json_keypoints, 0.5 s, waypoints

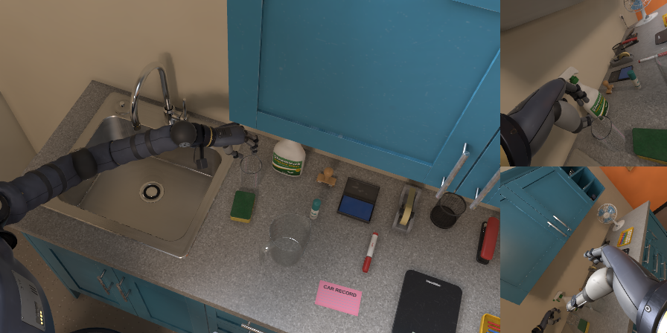R 516 -299 1362, 51 86 -3, 86 -51 2, 96, tips 15 -12 123, 21 106 124, 4 106 125, -13 107 122, -28 104 102. L 769 265 1111, 41 -8 -91, -90 12 -42, 26, tips 15 -26 124, 24 -67 125, 7 -68 125, -10 -40 66, -22 -39 60. Camera 401 -532 2413, 23 48 -84, 91 -40 2
{"right": {"points": [454.1, -401.6, 1365.0, 466.2, -269.0, 1360.6, 565.6, -328.6, 1362.7], "thumb": [14.9, -12.0, 123.1], "index": [21.1, 105.6, 124.2], "middle": [3.9, 106.3, 125.3], "ring": [-12.6, 106.7, 121.6], "little": [-28.2, 104.3, 102.2]}, "left": {"points": [719.5, 274.4, 1220.1, 747.8, 267.6, 1101.4, 789.3, 262.2, 1120.5], "thumb": [15.0, -26.4, 124.0], "index": [23.6, -67.0, 125.2], "middle": [6.8, -67.7, 125.0], "ring": [-10.0, -40.2, 66.4], "little": [-21.5, -38.8, 59.8]}}

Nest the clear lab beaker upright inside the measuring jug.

{"right": {"points": [454.2, -401.7, 1364.9, 466.1, -269.0, 1360.6, 565.6, -328.5, 1362.7]}, "left": {"points": [758.9, 248.6, 1179.0, 785.5, 261.3, 1060.4, 827.1, 252.2, 1077.7], "thumb": [15.1, -26.3, 124.0], "index": [23.6, -66.9, 124.9], "middle": [6.8, -67.8, 124.9], "ring": [-10.1, -40.5, 66.4], "little": [-20.8, -38.9, 59.3]}}
